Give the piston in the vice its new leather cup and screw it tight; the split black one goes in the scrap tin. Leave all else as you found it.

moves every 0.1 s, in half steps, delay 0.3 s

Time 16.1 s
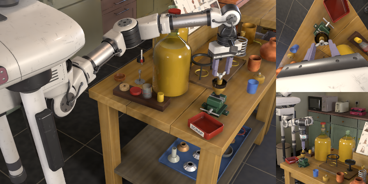C534 R576654513500600500404500472043e487613516

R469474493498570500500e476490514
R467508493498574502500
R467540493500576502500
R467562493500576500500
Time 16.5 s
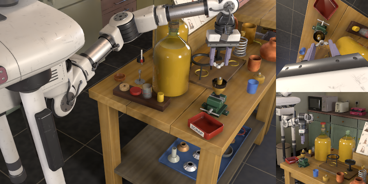C534 R572644512500600500400500507043e484607516

R467570493498574500500e464540532
R467572493498574500500e466538527
R467572493500574500500e465540525
R467572493500574502500e469542521
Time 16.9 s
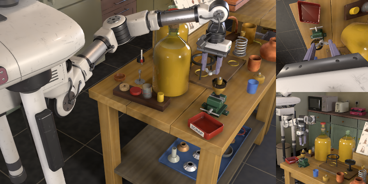C534 R564653510500600500420500560043e478612522

R469570493498576502500e468544519
R467570493498576500500e472540516
R467568495500572500500e470536515
R471564494500566500500e472534512
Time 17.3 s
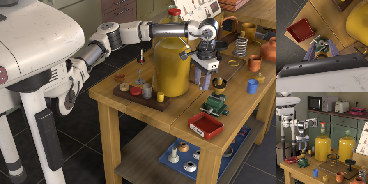C534 R558666509500600501458500591043e470621527

R477558493498558500500
R483554496500538500500
R492552499500518500500
R496544499
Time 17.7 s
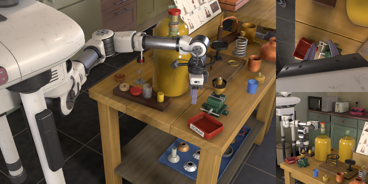C534 R551681508500600500511500599043e464629531

R498534500
R500524500
R500516500
hold
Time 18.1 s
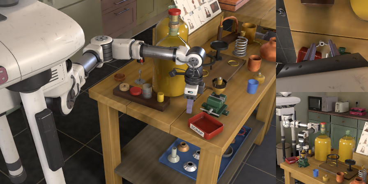C534 R549693507500600500529500596043e461636532

hold
R500502500
R500500500500500500513
hold
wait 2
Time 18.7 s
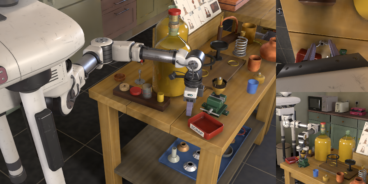C534 R549695507500600500529500596043e461638532

hold
R500498500
hold
hold
hold
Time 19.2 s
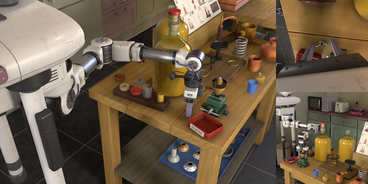C534 R549695507500600500529500596056e461638532

R500476500e504484499
R500454500500502500480
R502444500502506502500
R502446502505514503500
R505448503509536509500e523454490
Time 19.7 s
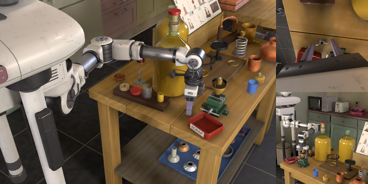C534 R549693507500600500529500596056e461636532

R505452507516556512500e526448488
R507452507518568513500e528452486
R507450509521574515500e528450484
R507452509521574517500e520444483
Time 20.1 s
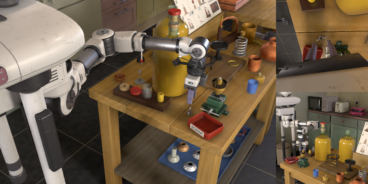C534 R549681508497600506547496588036e464629531

R511450508521574515500e513428480
R515452508521574515500e509434480
R520456509522574515500e507452483
R526462510522574511500e500468490
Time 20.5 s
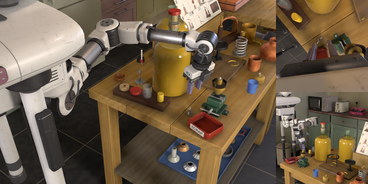C534 R551670509494597524586493550036e469617527

R532466511521574505500e492486499
R540470510522574497500
R548476509521574489500
R552478508520574485500
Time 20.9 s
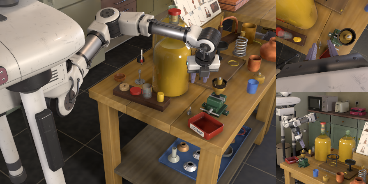C534 R555662511502592540600497502036e471606524

R556482508520574485500e460508518
R555484506520572487500e462508516
R549488503518568487500
R538496500515556490500
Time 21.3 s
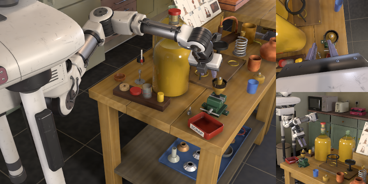C534 R567655513536582544582495443036e465606526

R527506502511540492500
R516522502505520495500
R508536501502506498500
R504536499
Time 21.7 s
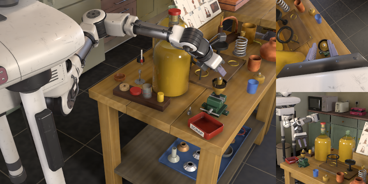C534 R575653513559574533551499414036e458610530

R500528500500500500481
R500514500
hold
hold
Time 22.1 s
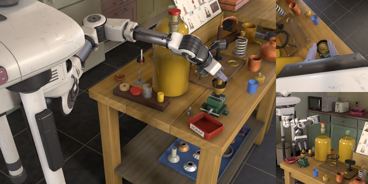C534 R578660514563571530542500409036e457615531

hold
hold
hold
R498500500500500500497
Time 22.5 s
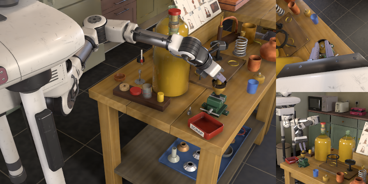C534 R578661514563571530542500409020e457616531

R498500500500500500497
R500500500500500500497
R500500500500500500497
R500498500500500500497
R500484500500500500497
R502466500500500500497
R500454500e499472494
R500450500500500500497e499466492
R500454500500500500497
R500464500500500500497
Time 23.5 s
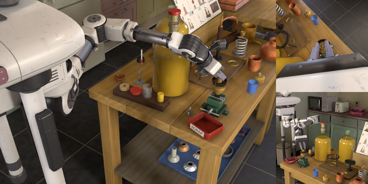C534 R578659514563572530542500409020e457614531

R500480498500500498497
R500492498500500498497
R500498500500500500497
R500498500500500500497
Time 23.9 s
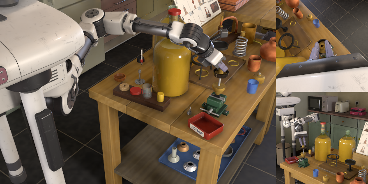C534 R578648514563572529542500409020e457609530

R500500500500500500497
R497498496500500500497
R491494481500502500497
R482490462502504500497
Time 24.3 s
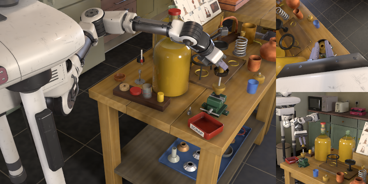C534 R578647513563571529542500409020e456608530

R471498440502506500497
R462512425500508500500
R465536428498510500500e492504503
R468558438500510500500
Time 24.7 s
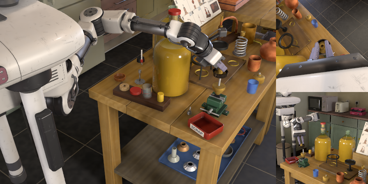C534 R575646508564571529540500408020e456607530

R474574449500510500500
R479580457500508500497
R482580460500508500497
R484574464500508500500
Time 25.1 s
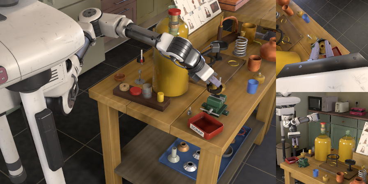C534 R568655493566571524534500406020e454608530

R488562475
R492548485498502502497
R495536493
R497526496500502500500
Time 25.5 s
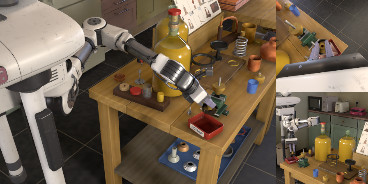C534 R564670486567571520529500404020e456618532

R500516498
R500506500500500500497
hold
hold
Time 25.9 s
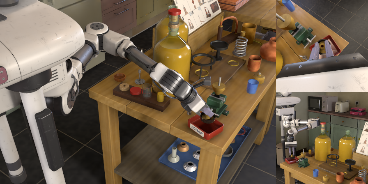C534 R563680483567572519527500404020e457623532

R494510499
R488522500
R490530500
R496532499500500500497
R500526500500500500497
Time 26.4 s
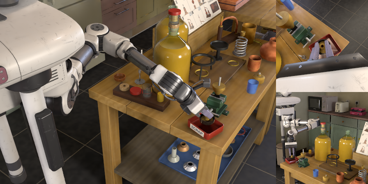C534 R562682483567572519527500404020e457624533

R500518500
R500514500500500500497
R500512500
R500506500500500500497
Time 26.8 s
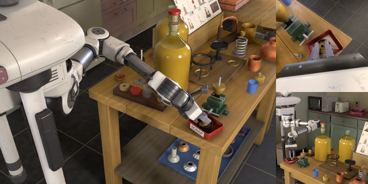C534 R562688483567572519527500404020e457628533

hold
hold
R500486500
R500468500
R500452500
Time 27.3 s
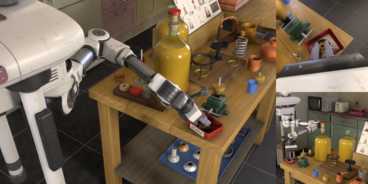C534 R562690483567571519527500404020e457630533

R500450498
R500460500
R500472500
R500484500500500498497
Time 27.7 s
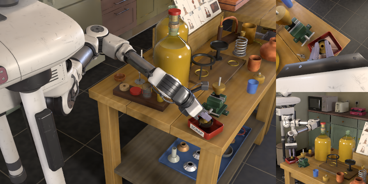C534 R561683483567572519527500404020e457626533

R500494500500500498497
R500498500500500500497
R500500500500500500497
R500500500500500500497
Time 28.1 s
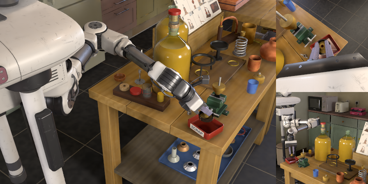C534 R561677483567571519527500404020e456622533

R500500500500500500497
R500498500500500500497
R500498500500500500497
R500500500500500500497
R500500500502500500497
R498500500500500500497e500490498
R498498500500500500500e500490498
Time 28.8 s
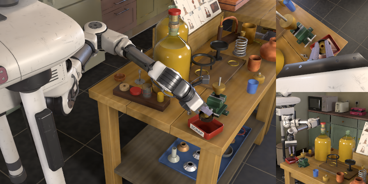C534 R562677483567572519527500404020e456622533

R500498500500500500497
R500498500500500500497
R500500500500500500497
R500500500500500500497
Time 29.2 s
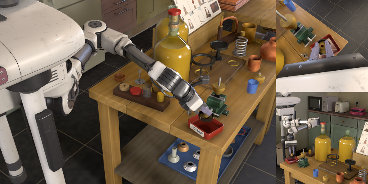C534 R561678483567572519527500404020e456621532

R500500500500500500497
R500512500500500500497
R500528500500500500497
R500540500500500500497
R500544500500500500497
R500536500500500498497
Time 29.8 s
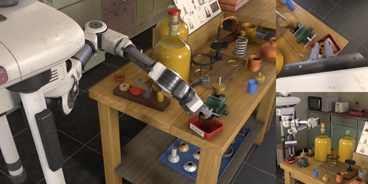C534 R561679483567572519527500404020e456621533

R498526500500500498497
R498518500
R500516500500500500497
R500510500500500502497
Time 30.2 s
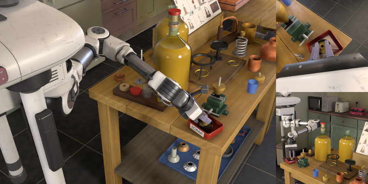C534 R562687483567571519527500404020e457627533

R500508500500500502500
hold
hold
R502508500
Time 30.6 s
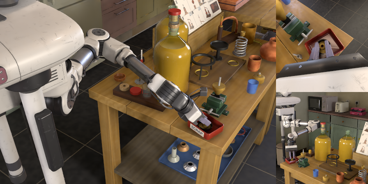C534 R562690483568571519527500404020e457629533

R506506501
R504500501
R500492500
R496482499
R496474499
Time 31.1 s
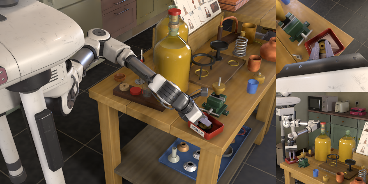C534 R562690483568571519527500404020e458629533

R498478498
R500484500
R500490500500500500497
R500496500500500500497
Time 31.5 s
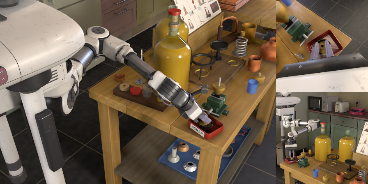C534 R562686483567572519527500404020e457627533

R500500500500500500497
R500500500500500500497
R498498500500500500497
R498498500500500500497
R500500500500500500497
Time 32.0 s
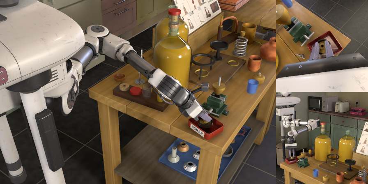C534 R562685483567572519527500404020e457626533

R500500500500500500497
R500500500500500500497
R500500500500500498494
R500510500
R500520498500500500500
R500522500
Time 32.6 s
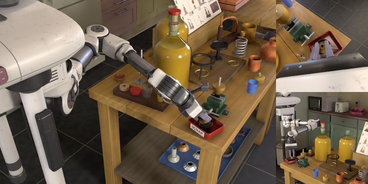C534 R562685483567572519527500404020e457626533

R500516500
R500512500
R500512500
R500512500
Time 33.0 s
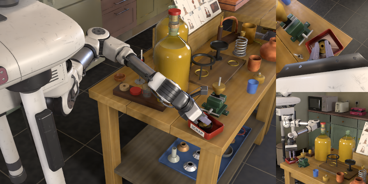C534 R562689483567571519527500404019e457628533

R498516500500498500500
R498516500500490502500
R498516502499480504500
R498514502498476502500
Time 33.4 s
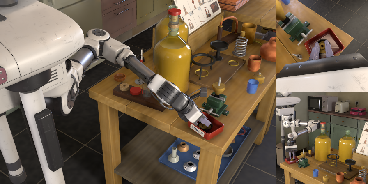C534 R562690483568571519527500404020e457630533

R498512502498474502500
R498510502498476502500
R498508500500480502500
R498508500500488502500
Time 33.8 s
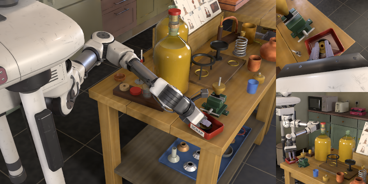C534 R562691484566570527539500408020e461632532

hold
hold
R500496502
R500482502
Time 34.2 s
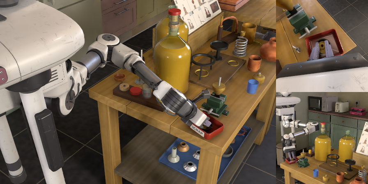C534 R561691484561571536551500414019e467634530

R500472502
R498472500
R500484500
hold
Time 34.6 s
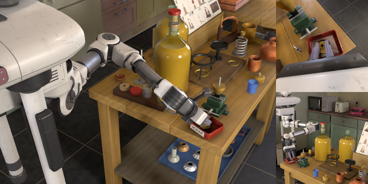C534 R561690484560571536551500414019e467633530

hold
hold
R498476500
R493456505
R469452521
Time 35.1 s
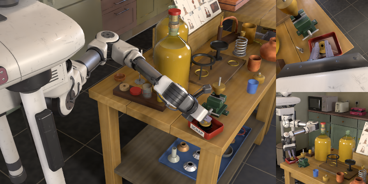C534 R561686484560571536552500414019e466631530

R445464539
R427482552500502500500
R418500557
R420522557
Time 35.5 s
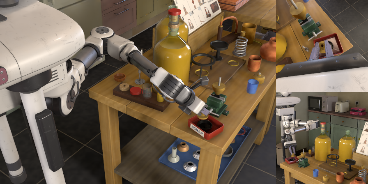C534 R557678487560571536551500414019e462627531

R427538552
R449548536
R471552521
R487548508
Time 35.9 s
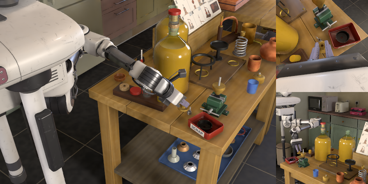C534 R540680499561571536551500414019e438626536

R494536503
R498524500
R500516500
R502508500
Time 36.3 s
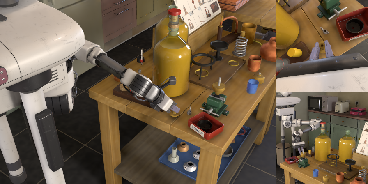C534 R534689503561571536551500414019e427632536

hold
hold
hold
R500500500498500502513
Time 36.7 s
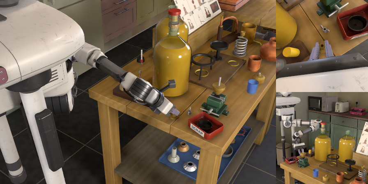C534 R534693503561571536551500414019e428634536

hold
R500500500500500500500
hold
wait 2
R500476500
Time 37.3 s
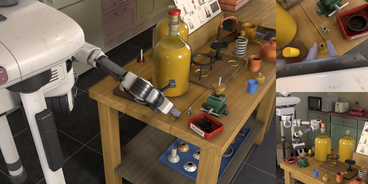C534 R534693503560571535551500414032e428634536

R498452500500500500540
R495436507500500500540
R490428514500498500540
R482416525500494500539
